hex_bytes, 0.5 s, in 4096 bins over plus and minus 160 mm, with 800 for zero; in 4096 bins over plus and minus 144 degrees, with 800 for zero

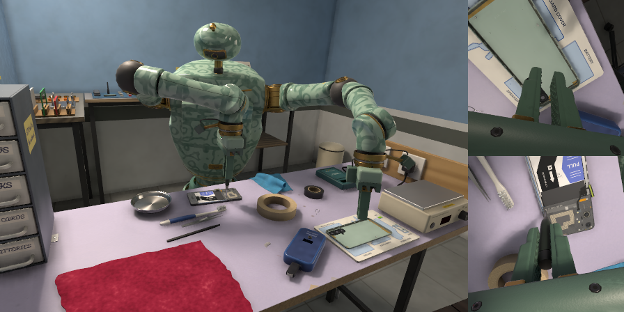R -1 329 757, -1 100 -1, -28 1 96, 11. L 330 348 598, 3 99 -13, -33 -11 -94, 12. Base. Camera 419, 2 34 94, 100 -5 0

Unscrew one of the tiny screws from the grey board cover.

8008057FF7FF8054C4FFF800800800800800800E41800800800
